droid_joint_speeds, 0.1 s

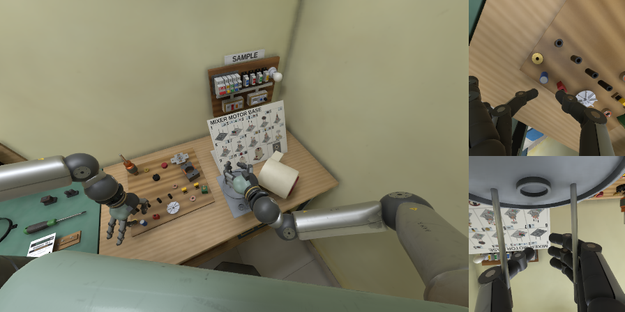R joints 54 31 -114 117 54 -45 -51, 508 61 1023, 80 53 -28, -55 83 -1, 21, tips 0 -29 141, 23 12 143, 0 9 143, -23 11 143. L joints 95 86 -126 126 -65 -16 -79, 305 412 916, -2 -1 -100, 91 -41 -2, 28, tips 0 23 145, 23 -102 129, 0 -22 146, -23 -98 133. Torso joints 851. Base. Head 7 51. Camera 129 12 1572, 62 7 -78, 11 -99 0

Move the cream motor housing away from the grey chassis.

[-0.23, -0.13, -0.12, -0.48, 0.08, 0.33, 0.13, 0.96, 0.000, 0.000, 0.000, 0.000, 0.000, 0.000, 0.000, 0.000, 0.000, 0.000, 0.000, 0.000, -0.13, -0.05, -0.11, -0.14, 0.23, -0.10, -0.13, 0.78, 0.000, 0.000, 0.000, 0.000, 0.000, 0.000, 0.000, 0.000, 0.000, 0.000, 0.000, 0.000, 0.001, 0.000, 0.000, 0.00, 0.00, 0.00]
